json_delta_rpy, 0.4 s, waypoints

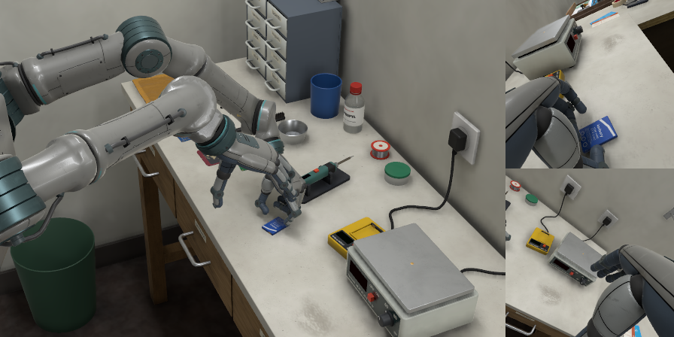R 542 0 319, 0 0 -100, 95 32 0, 93, tips 15 -10 122, 21 103 119, 4 105 123, -13 105 119, -28 101 98. L 586 301 18, -13 -23 -97, -70 71 -7, 27, tips 16 -16 108, 16 -79 107, 7 -36 86, -9 -31 78, -19 -33 70. Camera 563 -1080 1148, -1 81 -58, 100 2 0

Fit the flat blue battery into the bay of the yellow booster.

{"right": {"position": {"x": 0.3, "y": 0.3, "z": -0.1}}, "left": {"position": {"x": -0.1, "y": -2.0, "z": -19.2}, "rotation": {"roll": 0.0, "pitch": -0.1, "yaw": 0.0}, "grip": 0.15, "thumb": {"thumb_x": 0.8, "thumb_y": -7.7, "thumb_z": -2.6}, "index": {"index_x": 0.8, "index_y": 6.3, "index_z": -3.2}, "middle": {"middle_x": 0.0, "middle_y": 0.5, "middle_z": -1.5}, "ring": {"ring_x": 0.0, "ring_y": 0.5, "ring_z": -2.5}, "little": {"little_x": 1.0, "little_y": 0.5, "little_z": -1.0}}}
